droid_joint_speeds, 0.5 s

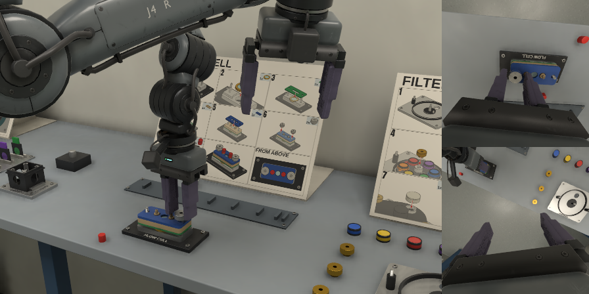R joints 1 1 -15 111 33 -115 88, 398 -149 321, -6 21 -98, 97 -22 -10, 94. L joints 53 13 -123 76 -41 -26 -170, 296 89 66, 0 0 -100, -61 79 0, 34. Torso joints 773. Base. Camera 124 -771 521, 26 90 -36, 96 -29 -3

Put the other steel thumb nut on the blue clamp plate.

[0.00, 0.00, 0.00, 0.00, 0.00, 0.00, 0.00, 0.00, 0.00, 0.22, 0.16, 0.15, -0.07, -0.07, 0.39, 0.64, 0.000, 0.000, 0.000, 0.000]
